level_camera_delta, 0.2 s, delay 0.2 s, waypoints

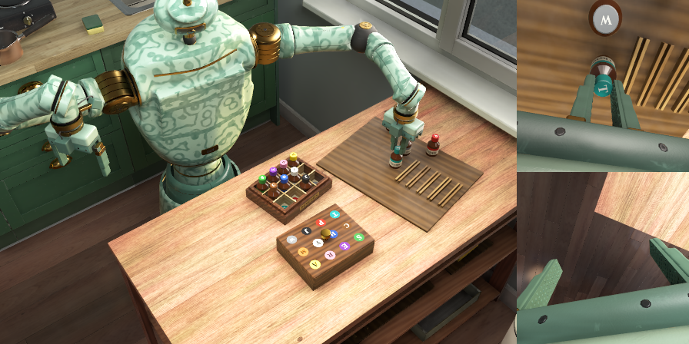R -458 908 946, 0 100 1, 94 0 -34, 110. L 382 1154 1237, 0 100 0, 70 0 -71, 21. Base. Camera 1237, -3 71 71, 100 4 0

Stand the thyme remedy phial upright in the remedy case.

R501500500500500500500 L500460500500500500491 B500500500
